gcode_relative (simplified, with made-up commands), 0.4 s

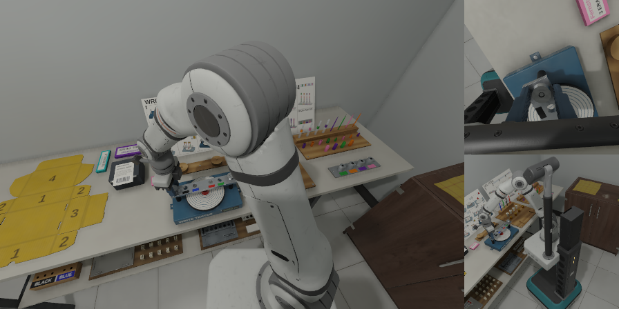R 357 361 977, 0 0 -100, 100 -8 0, 34. Base. Camera 3 150 1544, 68 0 -74, 0 -100 0

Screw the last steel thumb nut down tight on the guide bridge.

G91 G1 X0.1 Y0.2 Z-0.5 A0.0 B0.0 C49.8 S33.9
